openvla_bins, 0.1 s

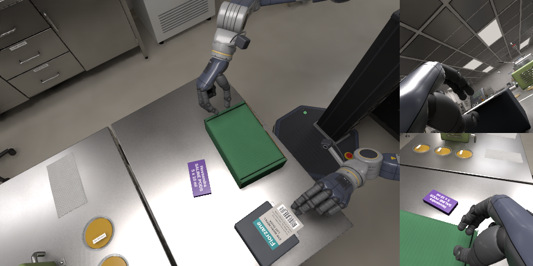R 58 -77 681, 36 78 52, -90 43 -3, 23, tips 15 25 125, 24 63 125, 6 64 125, -10 41 66, -21 40 59. L 251 188 585, -72 66 21, 43 20 88, 26, tips 15 -26 124, 24 -67 125, 7 -67 125, -10 -40 66, -21 -39 60. Base. Camera 1617, -11 -45 -89

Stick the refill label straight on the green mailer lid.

128 128 128 128 128 128 36 128 129 128 128 127 128 128 127 128 128 128 128 128 128 128 128 128 128 128 128 128 69 128 128 128 128 128 128 128 128 128 128 128 128 128 128 128 128 128 128
